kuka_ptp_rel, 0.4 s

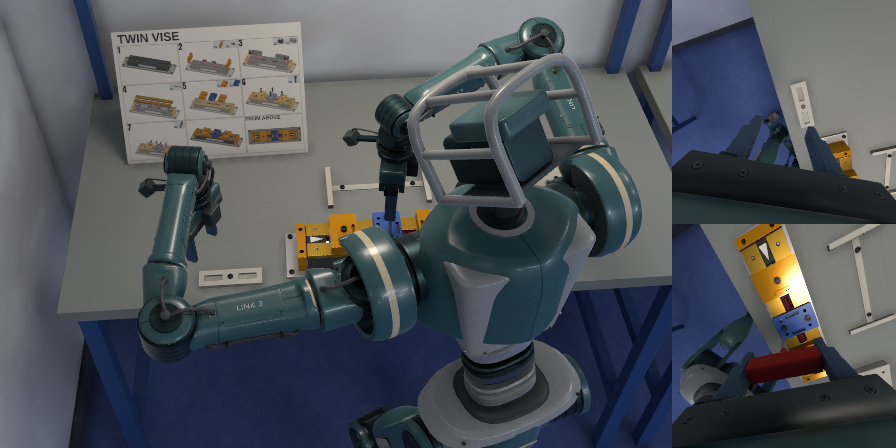R joints 114 8 -94 110 -67 81 40, 303 45 193, -2 1 -100, 86 -52 -2, 80. L joints 106 85 -93 113 -84 101 -111, 364 414 175, 0 0 -100, 66 -75 1, 61. Torso joints 398. Base. Camera -687 597 1409, 60 -26 -75, -41 -91 -1

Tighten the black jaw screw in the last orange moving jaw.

R: PTP_REL {A1 -0.77, A2 -0.66, A3 3.92, A4 -3.29, A5 0.69, A6 4.64, A7 -16.89}
R: GRIP(68.9)
L: PTP_REL {A1 -0.06, A2 -0.10, A3 -0.05, A4 -0.17, A5 -0.02, A6 -0.06, A7 -0.08}
